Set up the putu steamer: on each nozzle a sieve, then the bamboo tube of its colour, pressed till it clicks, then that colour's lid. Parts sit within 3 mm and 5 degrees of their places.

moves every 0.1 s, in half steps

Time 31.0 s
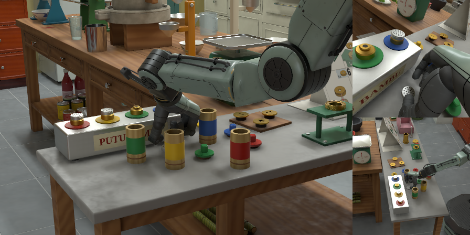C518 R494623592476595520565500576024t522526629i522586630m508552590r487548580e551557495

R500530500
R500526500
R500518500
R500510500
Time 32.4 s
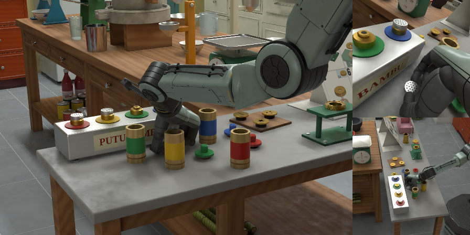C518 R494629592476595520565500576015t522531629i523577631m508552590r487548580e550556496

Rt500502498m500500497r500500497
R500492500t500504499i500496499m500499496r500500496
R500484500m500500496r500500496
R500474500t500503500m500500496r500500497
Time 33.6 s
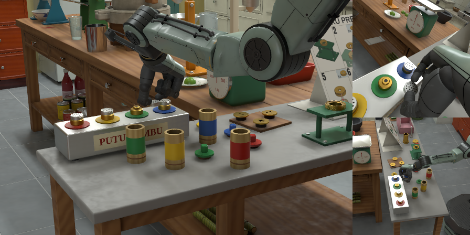C518 R486602600479596516559500581012t522534629i523576631m508553578r487551569e542548505

R441494544498492498500
R460506529498494498500
R479514517
R492514505
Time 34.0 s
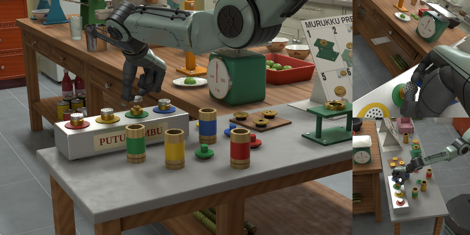C518 R474602609481597512555500584012t522534629i523576631m508553576r487551568e533537514

hold
R500502500
hold
hold
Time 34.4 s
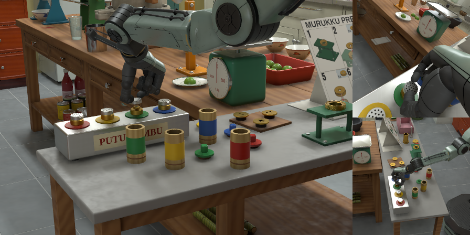C518 R474603609480597513555500584012t522534629i523576631m508553576r487551568e532537514

R502504500504498504500
R504510500506500506500
R504514498506500506500
R502514500
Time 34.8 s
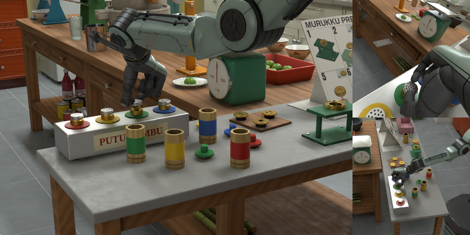C518 R474604609477596516554499584012t522534630i523576631m508553576r487551568e535540512

R502516500
R500510500
R500506500
hold
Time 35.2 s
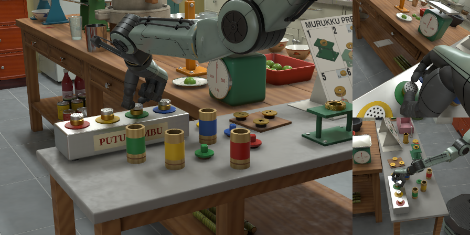C518 R474606609476596516554499584012t523534629i523576631m508553576r487551568e535540512

hold
R500502500t500505498i501495498
R500500500t500501500i500499500
Rt500499500i500501500
hold
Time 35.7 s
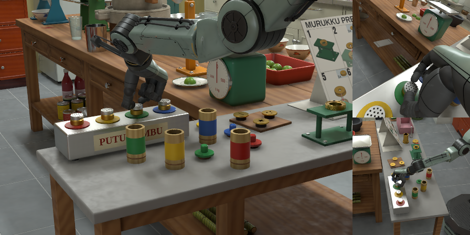C518 R474606609476596516554499584012t523533629i523576631m508553576r487551568e535540512

Rt500498500i500501500
Rt500498500i500502500
Rt500496500i499504500
Rt500493500i499508499m500499505r500498505
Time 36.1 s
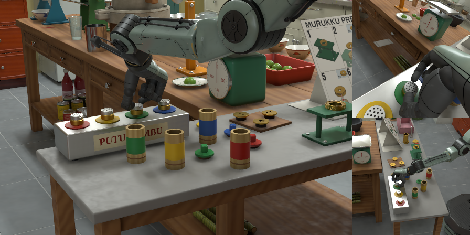C518 R474607609476596516554499584017t523530629i523579631m508553576r487551568e535540512

Rt499491501i499510499m500498508r500497507
Rt499494500i499508500m500499509r500498508
Rt499498499m500500507r500499506
R500496500t500500499m500501505r500500504
